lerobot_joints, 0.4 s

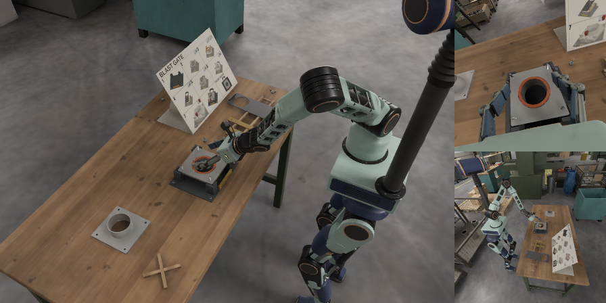R joints -67 48 -40 129 14 -29 -146, 550 192 106, 77 1 -64, 1 -100 -1, 104. Torso joints 436. Base. Camera 6 1011 1140, 33 -61 -72, -88 -47 -1
{"j1.pos": -67.4, "j2.pos": 48.0, "j3.pos": -39.5, "j4.pos": 129.3, "j5.pos": 13.5, "j6.pos": -28.5, "j7.pos": -146.1, "grip.pos": 75, "t1.pos": 436.1, "forward.pos": 0.0, "left.pos": 0.0, "turn_left.pos": 0.0}

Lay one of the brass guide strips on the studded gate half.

{"j1.pos": -67.9, "j2.pos": 46.9, "j3.pos": -40.3, "j4.pos": 129.4, "j5.pos": 13.4, "j6.pos": -27.6, "j7.pos": -146.4, "grip.pos": 75, "t1.pos": 436.1, "forward.pos": 0.0, "left.pos": 0.2, "turn_left.pos": 0.0}
